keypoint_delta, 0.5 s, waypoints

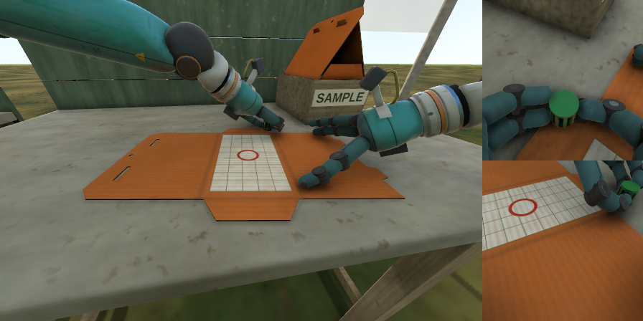R 119 139 267, -77 52 38, 41 -5 91, 126, tips 0 -101 126, 12 102 129, -12 102 128. L 73 135 394, 64 62 46, 57 1 -82, 21, tips 0 21 130, 12 -17 130, -12 -18 131. Base. Head 0 32. Camera 967, 0 52 85, 100 0 0

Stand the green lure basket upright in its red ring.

R500501500499499501500500500t500497496i500500500m500500500 L500500500491500514510501486t500495498i500503499m500504498 B500500500
